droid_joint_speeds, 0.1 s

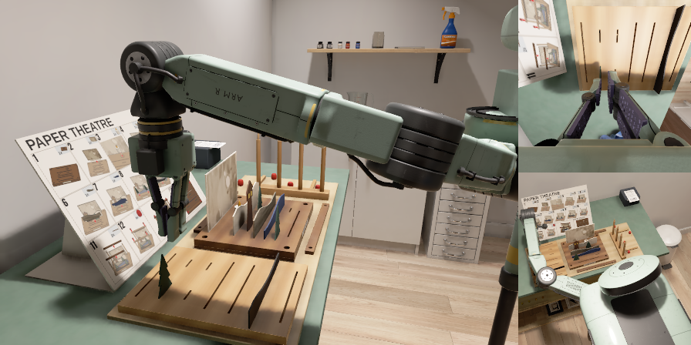R joints -64 106 81 67 78 104 84, 757 292 957, -1 -1 -100, -100 0 1, 10. Torso joints 591. Base. Camera 466 799 1229, 26 -92 -31, -96 -27 0

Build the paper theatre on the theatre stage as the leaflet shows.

[-0.05, -0.22, 0.13, 0.10, 0.14, -0.22, 0.01, 0.92, 0.001, 0.000, 0.000, 0.00]
